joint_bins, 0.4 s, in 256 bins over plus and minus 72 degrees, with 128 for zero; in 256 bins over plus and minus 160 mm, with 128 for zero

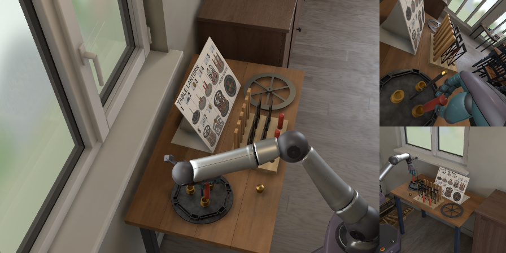R joints 17 51 42 63 -57 104 137, 603 -64 156, -1 0 -100, -44 -90 1, 14, tips 15 32 125, 25 60 126, 6 61 125, -11 43 56, -22 42 51. Torso joints 515. Base. Camera 315 852 1631, 22 -60 -77, -96 -28 -5

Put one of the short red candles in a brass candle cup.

127 129 126 126 129 128 128 0 128 128 128 128 128 128 128 128 128 128 128 128 128 128 128 128 128 128 128
